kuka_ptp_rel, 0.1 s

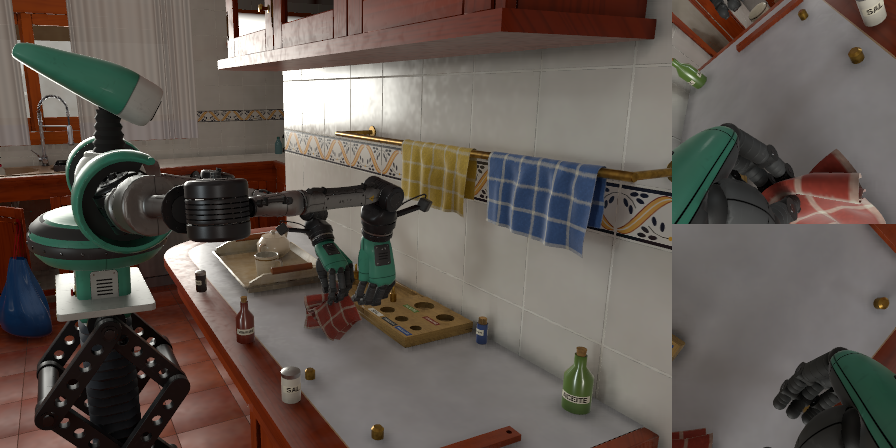R joints 117 75 -117 92 109 -84 105, 459 -355 197, 0 76 -65, -1 -65 -76, 33, tips 15 22 125, 21 71 125, 4 71 125, -12 72 122, -28 74 110. L joints 80 12 -90 72 97 -51 -31, 484 -125 87, -1 -1 -100, -9 100 -1, 0, tips 18 -45 121, 23 -61 126, 3 -58 125, -13 -54 122, -28 -55 110. Torso joints 334. Base. Camera -86 -1313 591, 43 87 -23, 90 -45 -1

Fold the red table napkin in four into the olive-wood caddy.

L: PTP_REL {A1 0.51, A2 0.23, A3 0.35, A4 0.58, A5 0.01, A6 -0.53, A7 0.55}
